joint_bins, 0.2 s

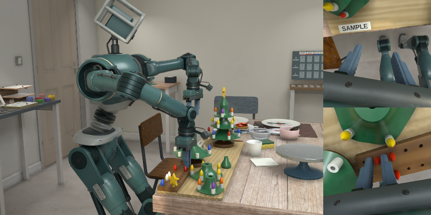R joints 93 43 -119 107 -96 64 -110, 421 -190 48, 0 0 -100, -8 -100 0, 16. L joints 100 51 -100 126 94 -84 55, 356 173 185, 0 0 -100, -33 -94 0, 55. Torso joints 371. Base. Camera 787 -1558 535, -32 93 -18, 95 32 -2

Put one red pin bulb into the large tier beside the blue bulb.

126 127 127 127 127 127 128 36 128 128 128 128 128 128 128 127 128 128 128 128
